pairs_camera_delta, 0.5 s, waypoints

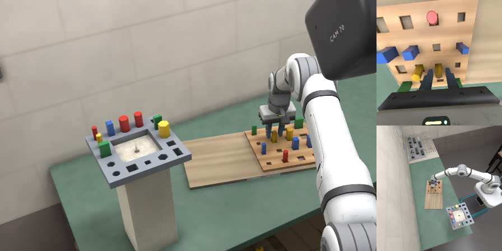R 295 27 1524, 3 71 70, -98 15 -10, 31. Camera 1738, -7 -82 -56

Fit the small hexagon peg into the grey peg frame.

position x=+0 y=-1 z=+0 rotation rx=-0.2 ry=+0.6 rz=+0.0 grip=-24
